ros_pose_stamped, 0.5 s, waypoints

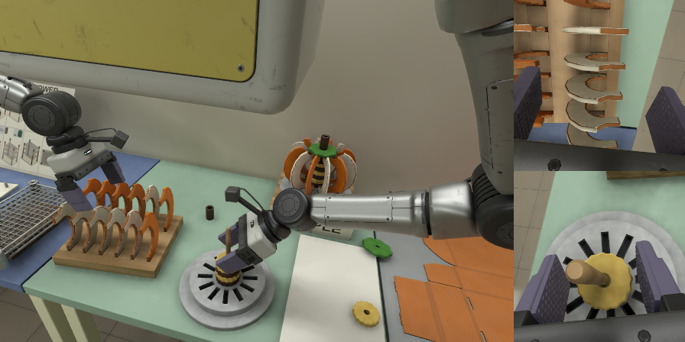R 180 -23 106, -23 73 -64, 95 30 0, 61. L 180 260 195, 0 -34 -94, -100 0 0, 94. Base. Camera -245 -170 577, 84 19 -52, 25 -97 6
right_pose: {position: {x: 0.1798, y: -0.0230, z: 0.1065}, orientation: {x: -0.537, y: -0.731, z: -0.249, w: 0.341}}
right_gripper: {position: 0.0606}
left_pose: {position: {x: 0.1796, y: 0.2601, z: 0.1955}, orientation: {x: 0.696, y: -0.697, z: 0.123, w: 0.123}}
left_gripper: {position: 0.0940}
base: {forward: 0.0000, left: 0.0000, turn_left: 0.000}

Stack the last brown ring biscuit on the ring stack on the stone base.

right_pose: {position: {x: 0.2164, y: -0.0372, z: 0.1342}, orientation: {x: -0.284, y: -0.862, z: -0.130, w: 0.400}}
right_gripper: {position: 0.0666}
left_pose: {position: {x: 0.1796, y: 0.2595, z: 0.1956}, orientation: {x: 0.696, y: -0.697, z: 0.123, w: 0.123}}
